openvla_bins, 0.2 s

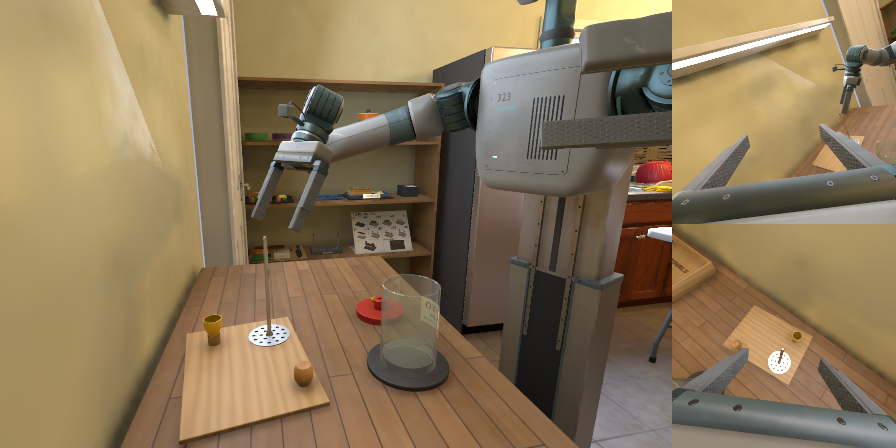R -121 -9 723, -37 92 -13, -67 -16 72, 128. L 174 -89 262, -93 -1 37, 36 12 92, 128. Camera 408, 0 -97 -23

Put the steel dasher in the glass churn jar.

120 149 123 128 128 128 175 124 140 145 128 141 127 255
